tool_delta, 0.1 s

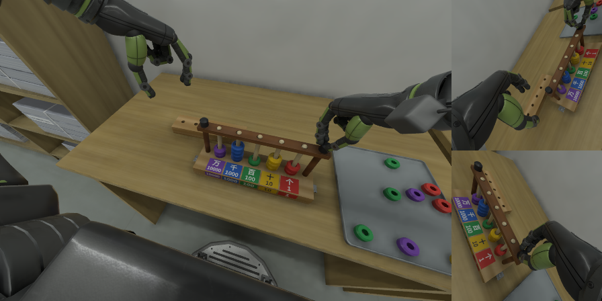R 217 255 227, -1 100 4, -32 -4 95, 6, tips 16 36 125, 23 56 125, 6 59 126, -10 41 66, -22 39 60. L -116 170 308, 3 100 2, -78 3 -62, 60, tips 15 -9 124, 24 -84 125, 6 -84 125, -10 -40 66, -21 -39 59. Base. Camera 1224, 0 78 63, 100 0 0

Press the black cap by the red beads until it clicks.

R497499489501500500502t499495499i500508500m500496495r500500499l500500500 L499498501500500500499t500499500i500500500m500500500r500500500l500499500 B500500500
